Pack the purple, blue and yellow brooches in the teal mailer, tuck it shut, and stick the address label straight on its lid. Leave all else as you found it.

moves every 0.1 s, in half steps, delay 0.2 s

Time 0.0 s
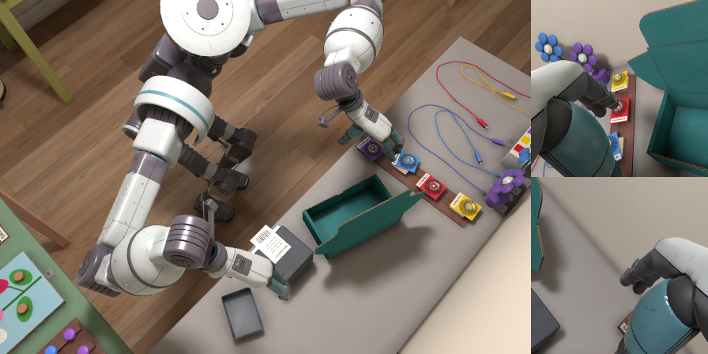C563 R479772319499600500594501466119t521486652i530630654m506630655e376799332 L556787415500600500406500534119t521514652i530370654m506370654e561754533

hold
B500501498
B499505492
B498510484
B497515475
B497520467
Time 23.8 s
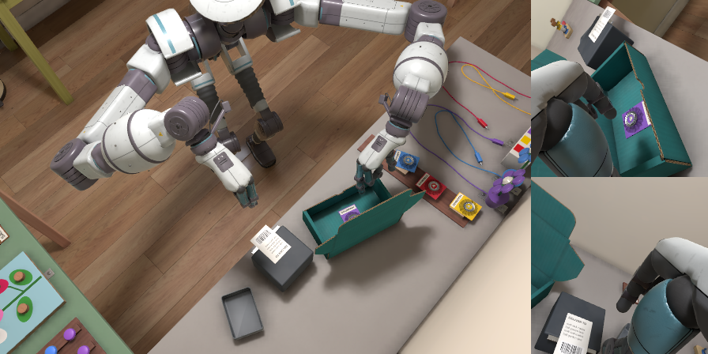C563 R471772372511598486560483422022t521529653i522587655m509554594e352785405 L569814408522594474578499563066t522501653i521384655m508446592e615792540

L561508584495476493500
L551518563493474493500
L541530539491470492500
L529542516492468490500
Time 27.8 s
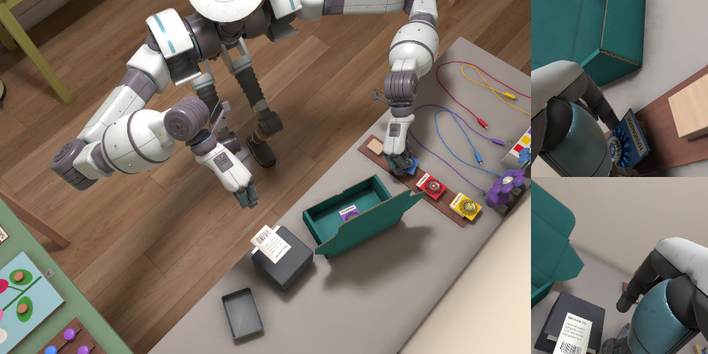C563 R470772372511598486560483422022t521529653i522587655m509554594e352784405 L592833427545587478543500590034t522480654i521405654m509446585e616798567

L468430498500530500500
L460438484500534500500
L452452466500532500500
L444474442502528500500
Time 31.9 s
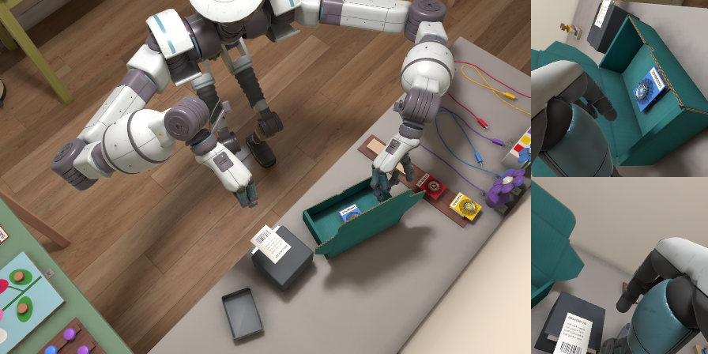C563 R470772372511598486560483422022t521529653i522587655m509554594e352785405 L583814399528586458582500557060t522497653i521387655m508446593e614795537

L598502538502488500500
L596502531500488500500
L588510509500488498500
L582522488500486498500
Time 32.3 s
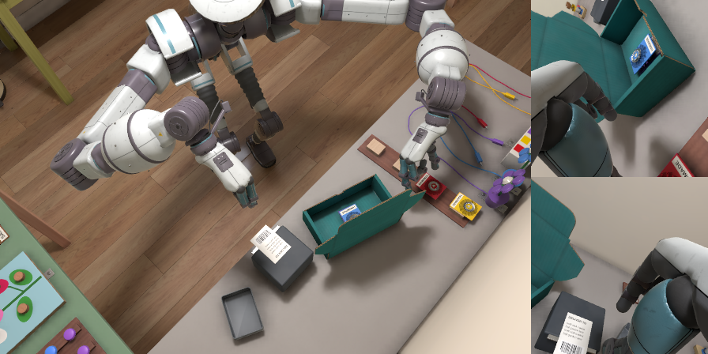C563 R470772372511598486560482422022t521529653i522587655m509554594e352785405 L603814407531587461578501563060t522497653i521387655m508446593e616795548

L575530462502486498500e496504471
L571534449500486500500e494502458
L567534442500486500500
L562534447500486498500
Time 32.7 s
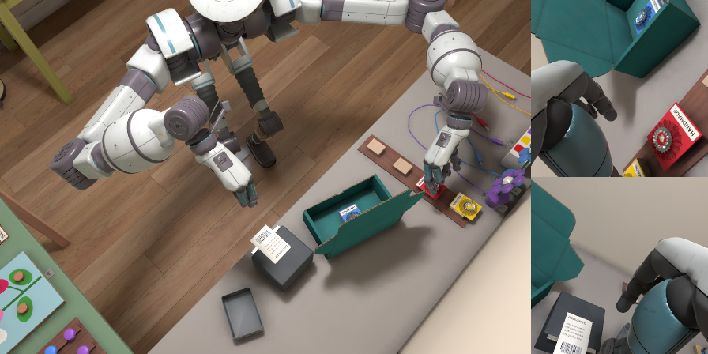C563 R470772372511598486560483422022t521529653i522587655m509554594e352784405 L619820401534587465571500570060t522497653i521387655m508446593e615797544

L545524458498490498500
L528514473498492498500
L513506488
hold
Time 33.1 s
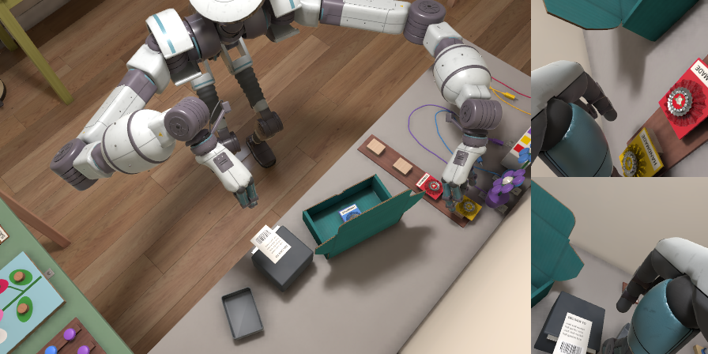C563 R471772372511598486560483422022t521529653i522587655m509554594e352784405 L630825393537587467566500575060t522497653i521387655m508446593e614798536

hold
hold
L500500498
hold
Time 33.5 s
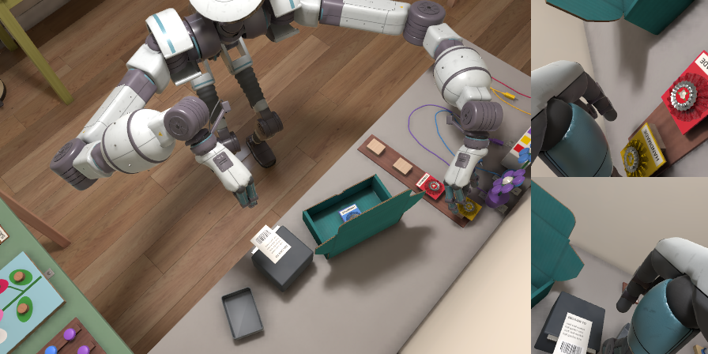C563 R470772372511598486560483422022t521529653i522587655m509554594e352784405 L630825393538587467565500576060t522497653i521387655m508446593e614799535

L503512495t500496500i500503500
L510532490t500495500i500505500
L515548485t500495500e496516487
L518548483t499495500i500505500e496512487
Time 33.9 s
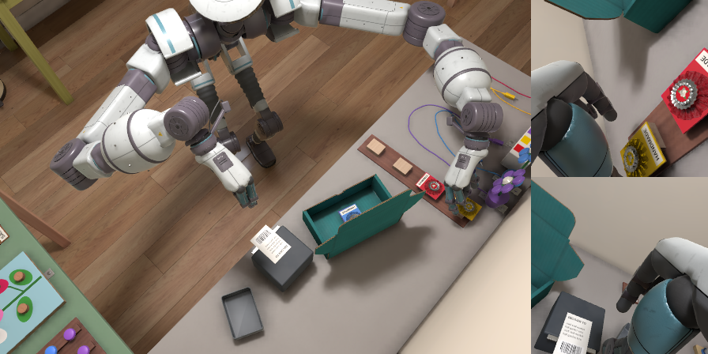C563 R470772372511598486560483422022t521529653i522587655m509554594e352784405 L631828392538587467565500576056t522494653i521390655m508446593e613800534

L513534488t499495500i500505500
Lt500496500i500505500
L500502500t500496500i500505500
Lt500496500i500505500
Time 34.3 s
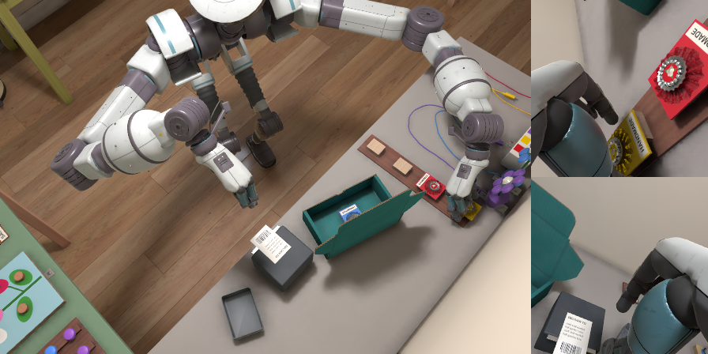C563 R471772372511598486560483422022t521529653i522587655m509554594e352784405 L634835389538587468565500576047t521489653i521396655m508446593e613802532

Lt500496500i500505500
L500500498t500496500i500505500
L498500498t500496500i500505500
Lt500496500i500505500
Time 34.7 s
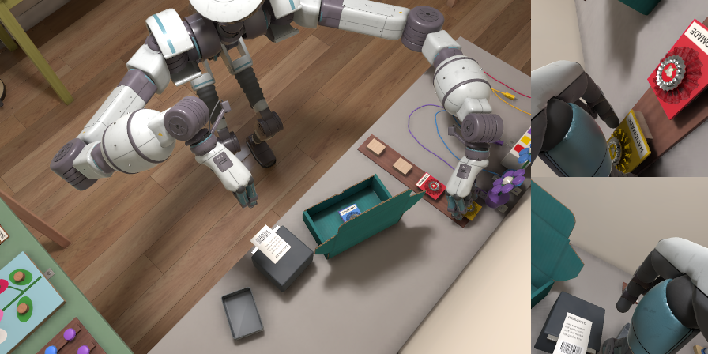C563 R470772372511598486560483422022t521529653i522587655m509554594e352784405 L634835389538587467565500576040t521484653i521402655m508446593e613802532

Lt500496500i500499500
L500500500t500496500i500499500
Lt500496500
Lt500496500
Lt500499500i500503500m500500499
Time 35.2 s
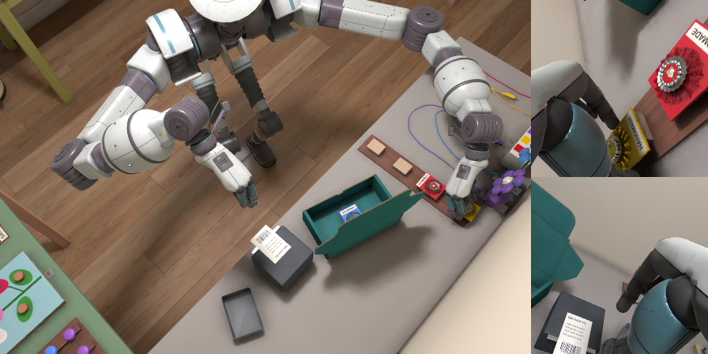C563 R470772372511598486560483422022t521529653i522587655m509554594e352784405 L634835389538587467565500576035t521479653i521402655m508446593e613802532

Lt501497500i501506500m500500496
hold
L500496502t501496499i501506499m500500496
L497486504t500495499m500500496
L489472512500502500500m500500496
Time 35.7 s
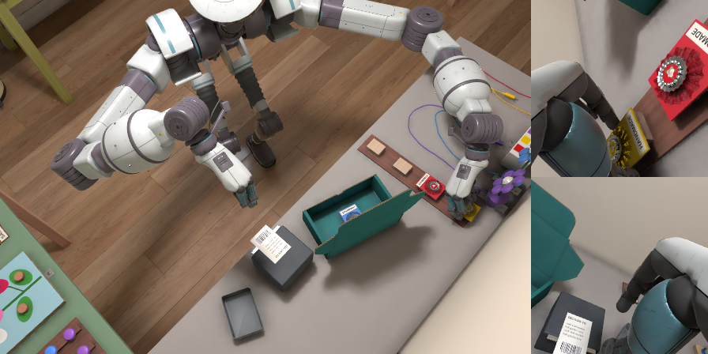C563 R470772372511598486560483422022t521529653i522587655m509554594e352784405 L633835389538587467565500576034t521479653i522404655m508446589e613802532

L477456524500504500500m500500496
L459448541500506500500
L440446555500510500500e512480553
L426450563500514500500e511482557
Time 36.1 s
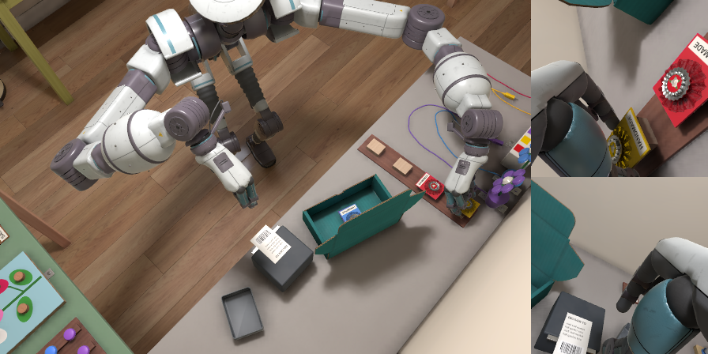C563 R470772372511598487560483422022t521529653i522587655m509554594e352784405 L630828392537586467566500575034t521479653i522404654m509446585e614800537

L420450565500516502500e509484555
L414458554502516502500e506488540
L410466531502514502500e503490517
L402480501502514502500e498490487
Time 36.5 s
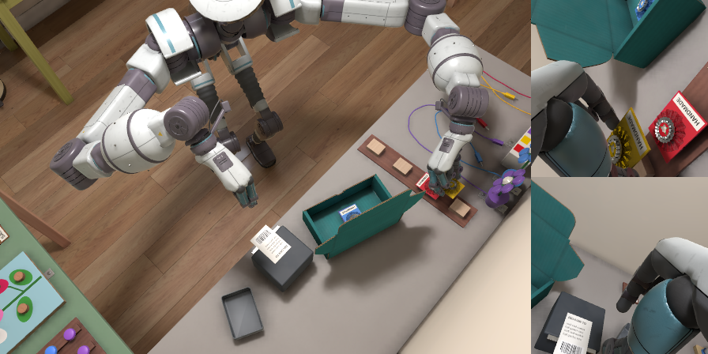C563 R470772372511598486560483422022t521529653i522587655m509554594e352784405 L615818405535586463573500568034t521479653i522404654m509446584e616796548

L397492475502514502500e495494462
L392498460502514500500e491496441
L391502454502514500500e489500434
L393500454500514502500e487498434
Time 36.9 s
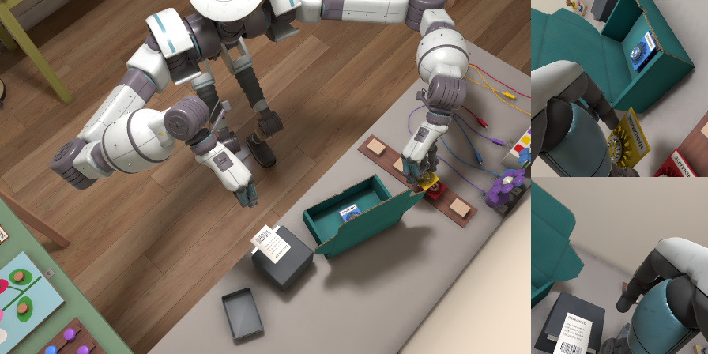C563 R470772372511598486560483422022t521529653i522587655m509554594e352785405 L594814404531586460579500561034t521479653i522404654m509446584e615795542

L393500456500512502500e485498434
L393500456500512500500e481498431
L393500454500514500500e479498431
L403512456500512502500e478502434
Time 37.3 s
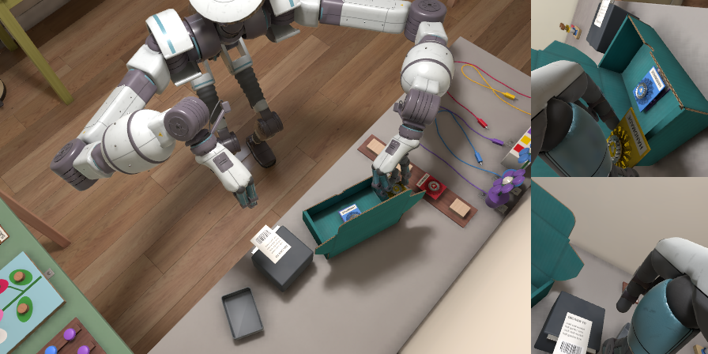C563 R470772372511598486560483422022t521529653i522587655m509554594e352784405 L572814394527587458585500553034t521479653i522404654m509446584e612794528

L420528460500508502500
L442544466498506500500
L464564474
L481566484
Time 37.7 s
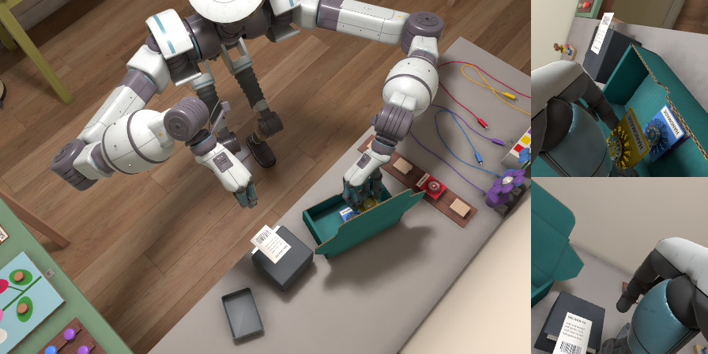C563 R470772372511598486560483422022t521529653i522587655m509554594e352785405 L553818384523587456588500547034t521479653i522404654m509446584e608796516

L492558490
L497540495e500514502
L498528500
L500514500
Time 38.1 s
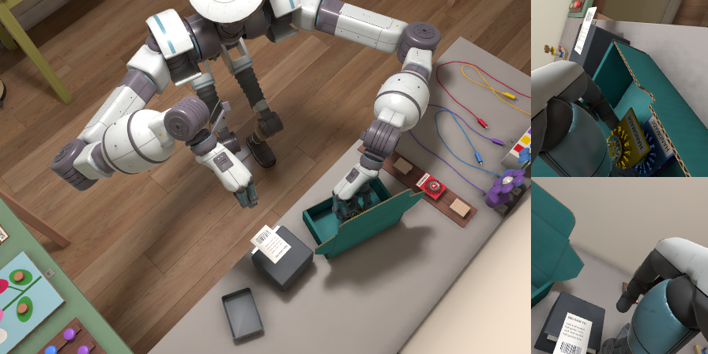C563 R471772372511598486560483422022t521529653i522587655m509554594e352785405 L549831381523587456589500546034t521479653i522404654m509446584e607802514

hold
hold
hold
hold
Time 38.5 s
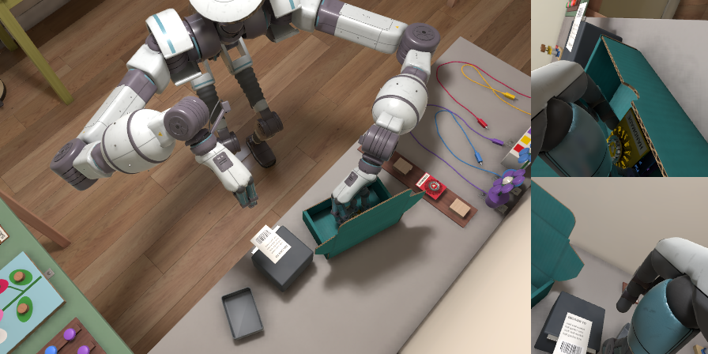C563 R470772372511598486560483422022t521529653i522587655m509554594e352784405 L549833381523586455589500546034t521479653i522404654m509446584e607802514

L500498502t500497500i500502500
Lt500501500i500501500
L500496500i500499500
L500494500t500501500
L500486502t500501500i500499500
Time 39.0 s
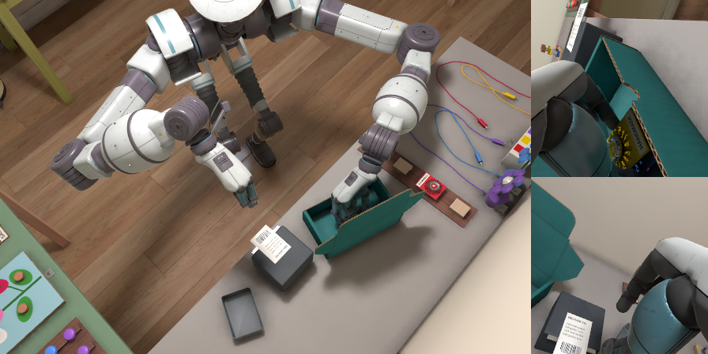C563 R470772372511598486560483422022t521529653i522587655m509554594e352784405 L549833381523586455589500546036t521481653i521404654m509446584e607802514

L497476504i500498500
L496452507t500505500i500495500
L496430511t500508500i500492500m500500504
L501422515501496504500t500509500i500492500m500500507e503462505
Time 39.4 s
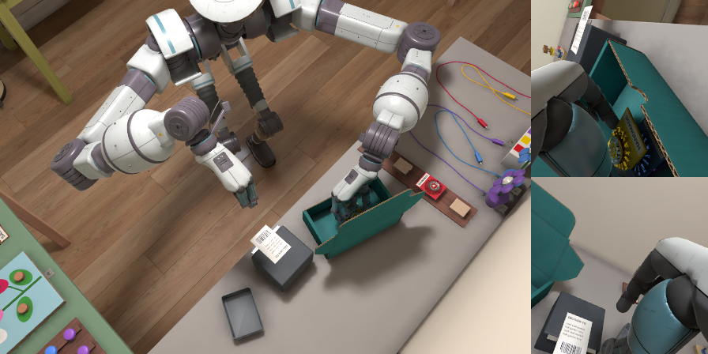C563 R470772372511598486560483422022t521529653i522587655m509554594e352784405 L549828382523587455589500546038t521482653i521401654m509446584e607800514

L508430520502492509500m500500507e507466516
L523446527503484517500m500500505
L536462532502480523500
L544472535503476525500
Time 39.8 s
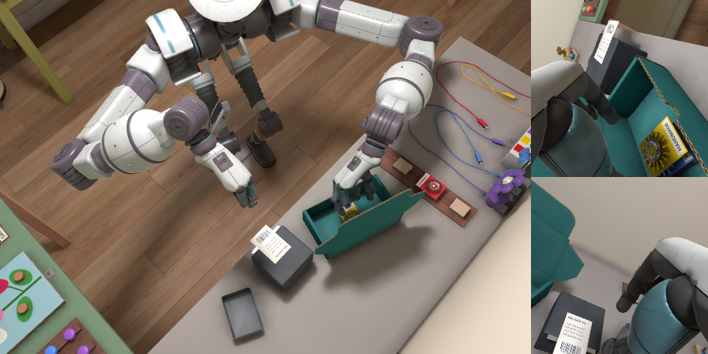C563 R470772372511598486560483422022t521529653i522587655m509554594e352784405 L550813386520588457586505551050t521490653i521393654m509446591e608794517

L546474536503474527500m500500501
L544474537503474527500
L544474537503476527500e518498563
L545474538503476527500
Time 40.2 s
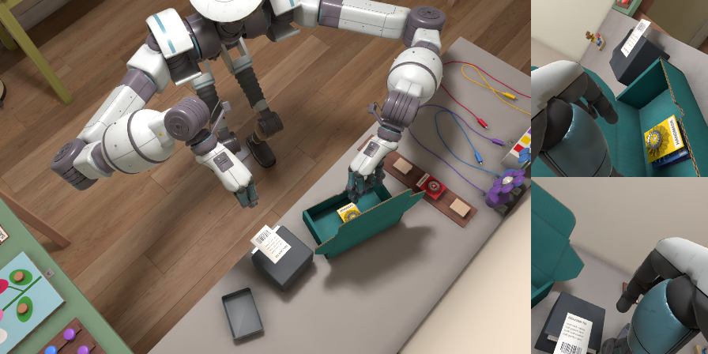C563 R470772372511598486560483422022t521529653i522587655m509554594e352784405 L559808394511592462573519566051t521491653i521393654m509446593e612795529

L545474538503474527500
L545476538503474527500
L545476538503474527500
L545476538503474527500
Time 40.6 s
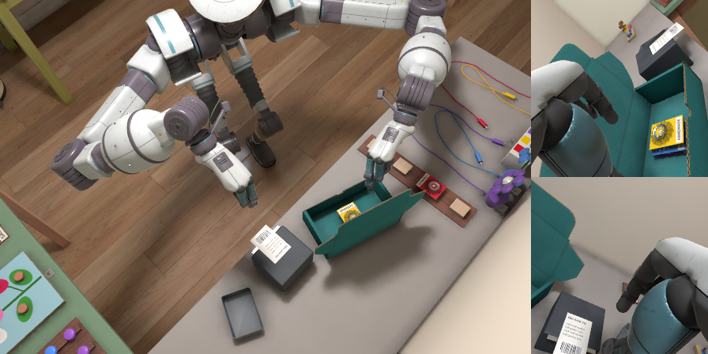C563 R470772372511598486560483422022t521529653i522587655m509554594e352785405 L567802402499593464555531578051t521491653i521393654m509446593e615795542

L545474538503474527500e506492560
L545476538503476527500
L545476540503476527500
L544478537503476527500
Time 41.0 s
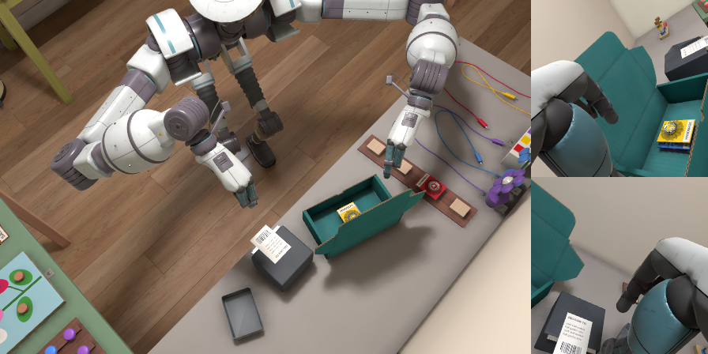C563 R470772372511598486560483422022t521529653i522587655m509554594e352784405 L576797410487593464533538587051t521491653i521393654m509446593e616794555

L540478535503476525500
L531484527502482519500
L519490518502488513500
L509496508
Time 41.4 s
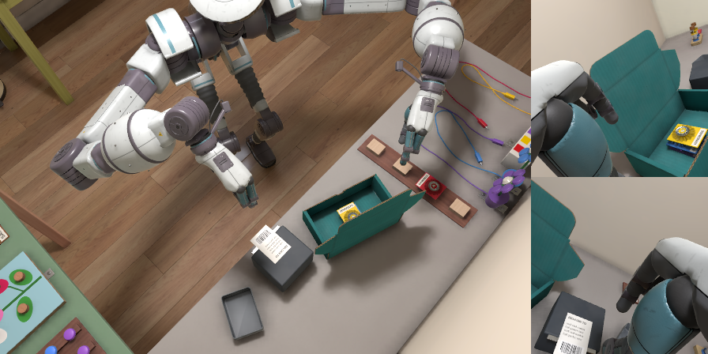C563 R470772372511598486560483422022t521529653i522587655m509554594e352784405 L584792417477590463511540591051t521491653i521393654m509446593e617794565

hold
hold
hold
R509504494503502495500 L505500493501494506500t500498500i500503500
R522508484507506487500 L509498484501486515500t500494500i500506500
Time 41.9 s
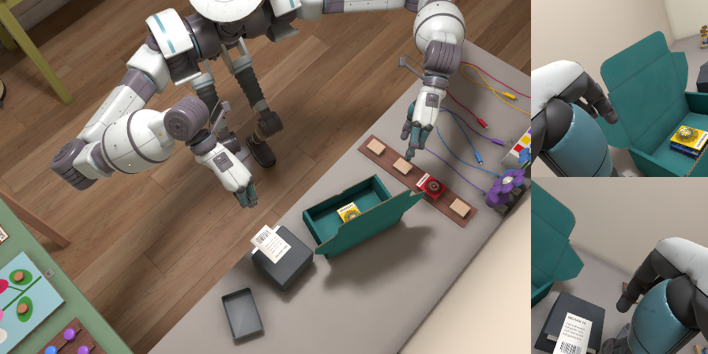C563 R470772372511598486560483422022t521529653i522587655m509554594e352784405 L585792418476590463508540591051t521491653i521393654m509446593e617794567

R537518467513514476500 L516500469503476525500t500491500i500509500
R552526455519520467500e514528491 L521500457504468533500t500489500i500511500e499494484
R562534447522522462500e516536491 L526498450503462537500t500489500i501511500
R566534446523524458500 L526496450502460539500t500490500i501511500
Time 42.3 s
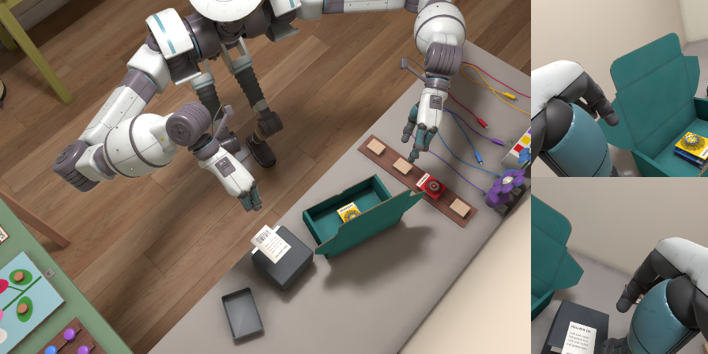C563 R476774368522597492553481417022t521529653i522587655m509554593e354788403 L587792414469587461492539592041t521484653i521400654m509446593e617794564

R568534446523524456500 L526496452502460541500t500492500i500504500
R570534447523524456500 L526498452504460542500t500498500i500504500
R570536447523524456500 L526498450504458542500t500498500
R569536449523526456500e532556492 L524498450504458542500t500500499
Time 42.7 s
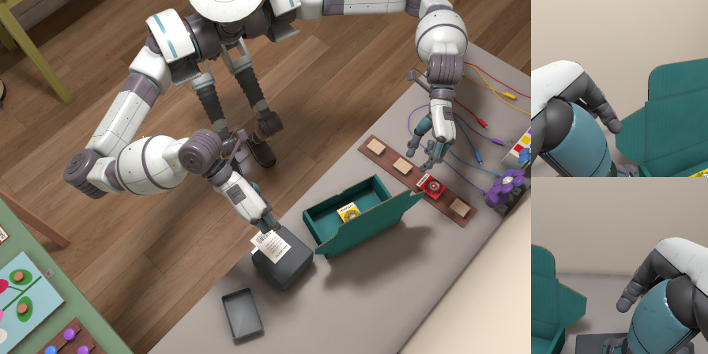C563 R491780357548588502533484407022t521529653i522587655m509554593e360798401 L592790404457576452457529585024t521473653i522411654m509446593e617794559

R565536450523524458500e532552494 L522498451502460539500t501495499i501505499m500500498
R562534455520522459500e534550495 L521496455503462537500t500499500i500501500m500499500
R547526467516518469500 L515498466502470529500t500497500i500502500
R531518478510512480500 L513500478502478519500t499502501i499498501m500500501
